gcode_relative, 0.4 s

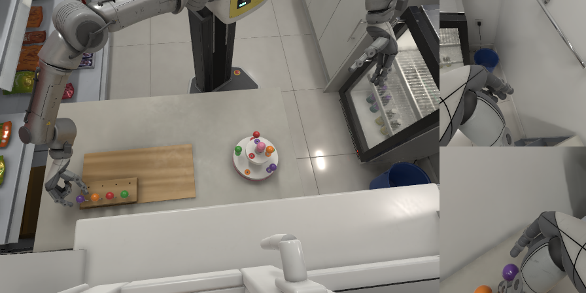R 329 -943 97, 70 4 -71, 6 -100 0, 25, tips 14 23 134, 16 80 135, 7 47 80, -11 43 71. L 652 -11 340, 30 -69 -66, -60 -67 44, 104, tips 9 10 133, 25 -112 135, 6 -113 135, -11 -113 131. Base. Camera 727 -667 950, -27 24 -93, 63 78 2

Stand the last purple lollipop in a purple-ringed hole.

T1 G91 G1 X-0.5 Y0.1 Z-11.1 A0.0 B0.0 C0.0 S16.3
T1 M100 (thumb) 1.1 4.7 0.0
T1 M100 (index) 0.2 -6.1 0.1
